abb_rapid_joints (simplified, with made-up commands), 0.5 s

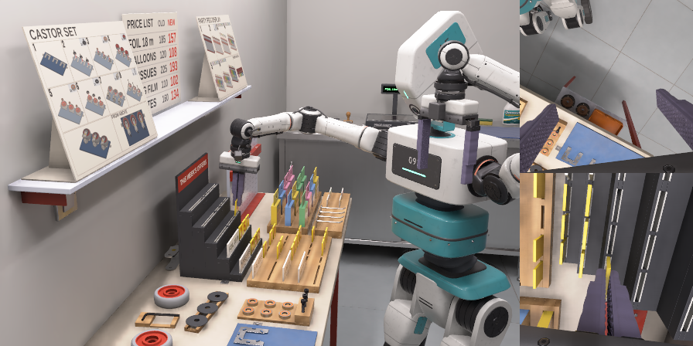R joints 113 63 -111 82 -86 91 -34, 499 -470 166, 4 -11 -99, 78 -62 10, 4. L joints 163 49 -122 93 -44 115 -139, 330 300 444, 0 0 -100, 0 100 0, 128. Torso joints 383. Base. Camera 1277 1258 807, -43 -86 -27, -89 45 -1
T_ROB_R: MoveAbsJ [113.4,63.1,-111.3,81.7,-86.3,91.0,-34.3], v10, fine, tool0;
T_ROB_R: g_MoveTo 3.9;
T_ROB_L: MoveAbsJ [163.3,49.3,-121.8,93.4,-43.9,115.3,-138.5], v10, fine, tool0;
T_ROB_L: g_MoveTo 128.0;
Set_torso [383.4];
Set_base [0.0,0.0,0.0];

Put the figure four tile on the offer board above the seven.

T_ROB_R: MoveAbsJ [110.7,62.6,-110.1,74.1,-80.7,91.0,-41.0], v80, fine, tool0;
T_ROB_R: g_MoveTo 0.0;
T_ROB_L: MoveAbsJ [163.4,49.4,-121.8,93.4,-43.9,115.3,-138.5], v10, fine, tool0;
Set_base [0.0,-0.1,0.0];
